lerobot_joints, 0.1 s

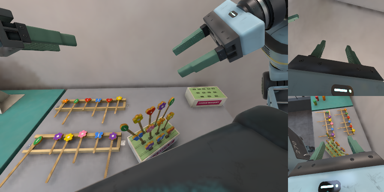R joints 85 60 -18 134 -67 90 7, 292 -201 464, 40 63 -66, 91 -37 20, 73. L joints 98 43 -48 129 76 -65 -124, 397 53 499, 57 -74 -36, 69 66 -29, 65. Torso joints 511. Base. Head -21 43. Camera 98 -30 574, 68 -26 -69, -36 -93 0
{"right_j1.pos": 85.4, "right_j2.pos": 60.4, "right_j3.pos": -17.9, "right_j4.pos": 134.4, "right_j5.pos": -66.8, "right_j6.pos": 90.4, "right_j7.pos": 6.7, "right_grip.pos": 66, "left_j1.pos": 97.6, "left_j2.pos": 43.1, "left_j3.pos": -47.6, "left_j4.pos": 129.0, "left_j5.pos": 75.9, "left_j6.pos": -65.5, "left_j7.pos": -124.4, "left_grip.pos": 60, "t1.pos": 511.0, "forward.pos": 0.0, "left.pos": 0.0, "turn_left.pos": 0.0, "pan.pos": -21.2, "tilt.pos": 43.5}

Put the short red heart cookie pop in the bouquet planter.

{"right_j1.pos": 86.1, "right_j2.pos": 56.5, "right_j3.pos": -21.6, "right_j4.pos": 130.5, "right_j5.pos": -65.8, "right_j6.pos": 92.6, "right_j7.pos": 4.5, "right_grip.pos": 36, "left_j1.pos": 97.3, "left_j2.pos": 40.5, "left_j3.pos": -48.2, "left_j4.pos": 124.8, "left_j5.pos": 76.8, "left_j6.pos": -66.9, "left_j7.pos": -116.3, "left_grip.pos": 30, "t1.pos": 510.9, "forward.pos": -0.1, "left.pos": 0.1, "turn_left.pos": 0.0, "pan.pos": -21.2, "tilt.pos": 43.5}
